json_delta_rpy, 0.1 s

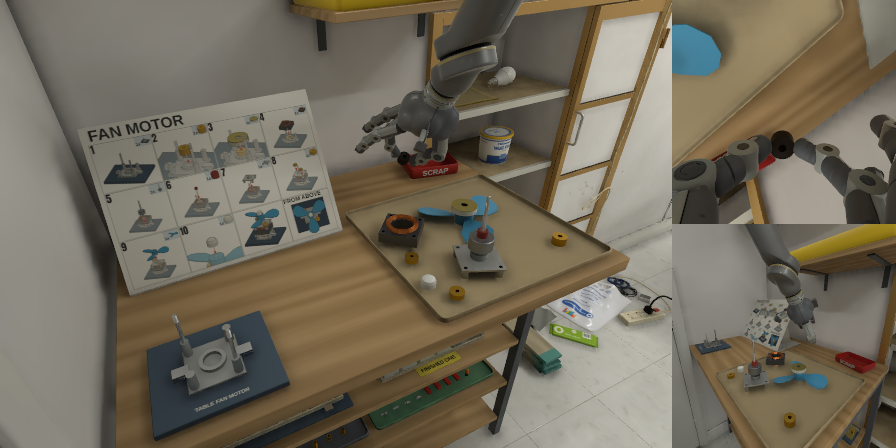R 820 3 120, 56 1 -83, 56 73 39, 21, tips 0 -25 175, 30 94 176, 0 20 178, -30 98 175. Base. Camera 117 463 488, 78 -32 -55, -41 -91 -5

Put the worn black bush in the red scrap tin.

{"arm": {"position": {"x": 7.0, "y": -9.7, "z": -1.9}, "rotation": {"roll": -0.5, "pitch": 0.1, "yaw": 0.7}, "grip": 0.04}}
